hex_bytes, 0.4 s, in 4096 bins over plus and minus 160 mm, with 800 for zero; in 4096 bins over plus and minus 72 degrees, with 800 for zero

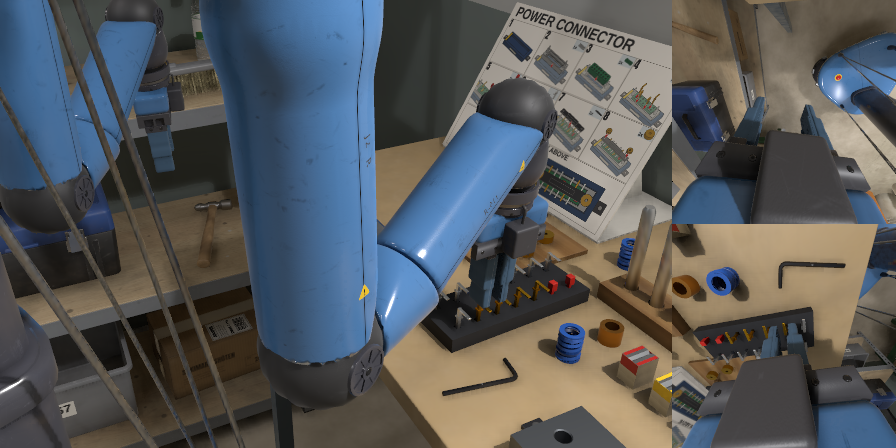R 172 471 652, -2 100 4, -89 0 -45, 14. L -286 439 996, 2 99 11, 21 10 -97, 54. Base. Camera 545, -1 50 87, 100 2 0

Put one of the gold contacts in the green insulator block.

80F8028E28027F17EDF008008008008008008006DC800800800
